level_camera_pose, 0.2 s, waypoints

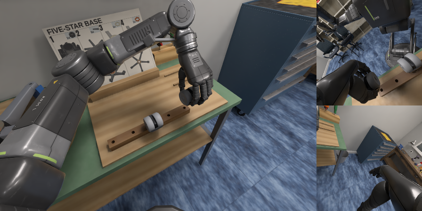R 426 179 13, 0 100 0, 37 0 93, 96, tips 15 -12 123, 21 106 124, 4 106 125, -13 107 122, -28 104 102. L 78 315 320, -3 100 4, -48 -5 88, 47, tips 16 -15 125, 22 -77 126, 4 -78 125, -13 -77 122, -27 -73 109. Base. Head 22 39. Camera 433, -5 74 67, 100 7 0
R607545253500600500537500593096t500500500i500500500m500500500r500500500l500500500 L520579330497600504452495588047t500500500i500500500m500500500r500500500l500500500 B500500500 E500500

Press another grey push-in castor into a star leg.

L519579330497600504452495588033t500460488i499523495m500513497r501506499
